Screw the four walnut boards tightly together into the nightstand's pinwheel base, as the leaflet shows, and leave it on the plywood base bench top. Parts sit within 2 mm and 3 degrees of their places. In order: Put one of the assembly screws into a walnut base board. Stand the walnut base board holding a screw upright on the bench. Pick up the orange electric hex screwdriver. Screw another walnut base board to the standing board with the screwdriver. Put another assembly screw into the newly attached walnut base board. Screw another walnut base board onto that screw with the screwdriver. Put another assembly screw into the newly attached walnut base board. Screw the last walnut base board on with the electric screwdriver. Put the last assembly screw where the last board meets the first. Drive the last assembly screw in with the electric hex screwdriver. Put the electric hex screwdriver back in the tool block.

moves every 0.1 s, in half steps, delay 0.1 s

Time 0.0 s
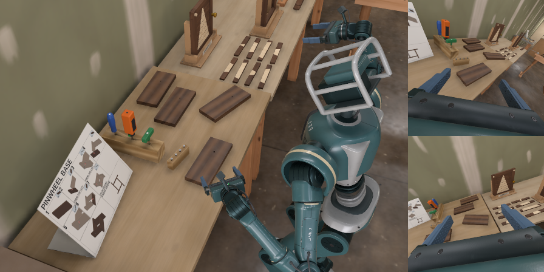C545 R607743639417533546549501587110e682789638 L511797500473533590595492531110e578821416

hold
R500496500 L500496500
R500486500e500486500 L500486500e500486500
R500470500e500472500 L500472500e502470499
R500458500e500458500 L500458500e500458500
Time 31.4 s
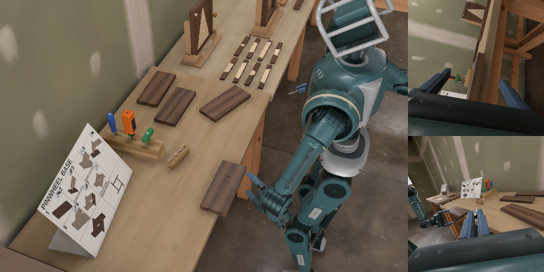C545 R603808628408499461461500592008e708783606 L541852534444500583500600500110e558785460

hold
L482504491500500500460
L462508480500500500460
L447510477500500500460
L443508478500500500460
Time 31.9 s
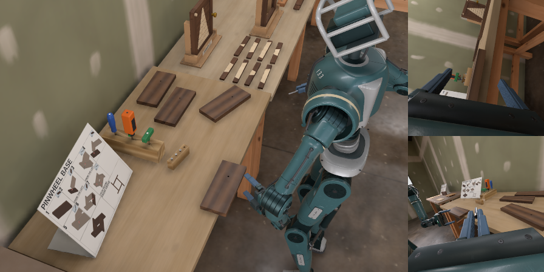C545 R603808628408499461461500592008e708783606 L536853531444500583500600500096e557784460

L448506489500500500460
L460502498500500500462
L472502505
L478502505
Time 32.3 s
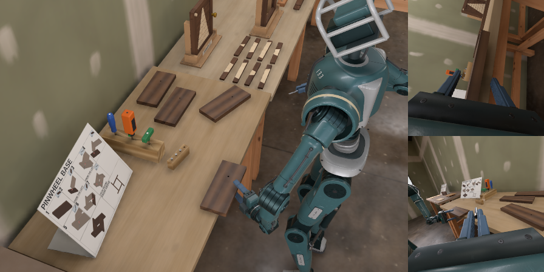C545 R603808628408499461461500592008e708783606 L526854529444500583500600500060e555783461

L486500502
hold
hold
hold
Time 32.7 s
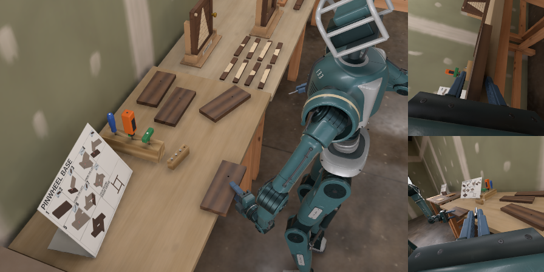C545 R603808628408499461461500592008e708783606 L524854530444500583500600500044e555783462

L502500499500500500460
L502500499500500500460
L500500500500500500460
L500500500500500500467
hold
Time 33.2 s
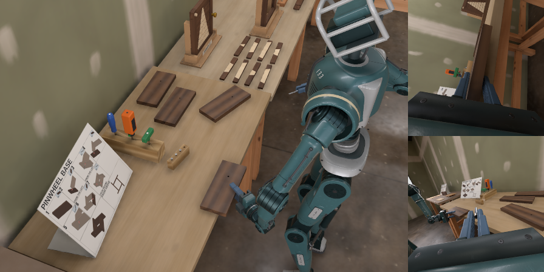C545 R603808628408499461461500592008e708783606 L524854530444500583500600500024e555783461

hold
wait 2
L504490499
L506474498e493476485
L506456500501498497500e493464477
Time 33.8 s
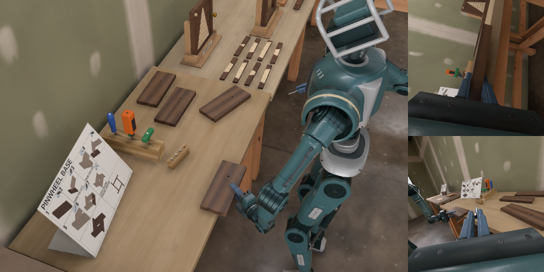C545 R603808628408499461461500592008e708783606 L525853529444501583501600500022e554781460

L506446506501498496500
L505446522502494485500
L501454535502490474500
L501460542502488468500
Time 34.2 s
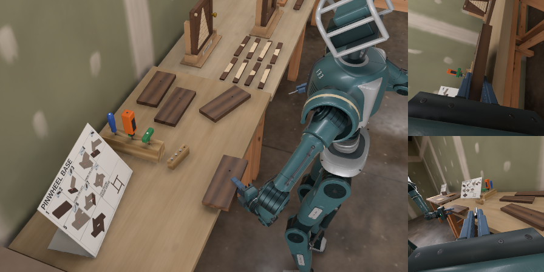C545 R603808628408499461461500592008e708783606 L526843532441506581510599500022e554773454

L501466542501488468500
L501468544501488468500
L503470543502488468500
L503472543502488468500
